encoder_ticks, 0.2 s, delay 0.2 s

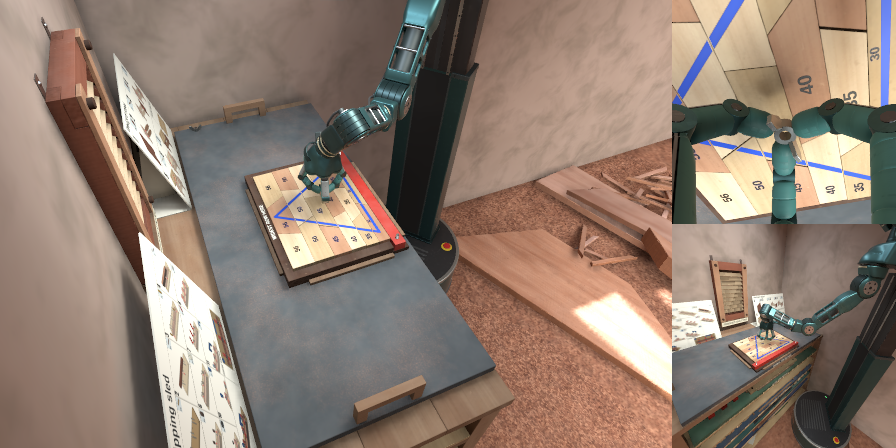R joints -2 37 76 -42 -105 -108, 570 -52 96, -2 -1 -100, -11 99 0, 14, tips 0 -16 135, 14 8 135, -12 7 135. Torso joints 748. Base. Camera 1297 396 872, -60 -34 -72, -50 87 1
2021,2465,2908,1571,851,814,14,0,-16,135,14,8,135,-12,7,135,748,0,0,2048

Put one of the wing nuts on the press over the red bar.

1872,2497,2848,1581,882,835,0,0,-15,135,10,6,133,-10,6,133,748,0,0,2048
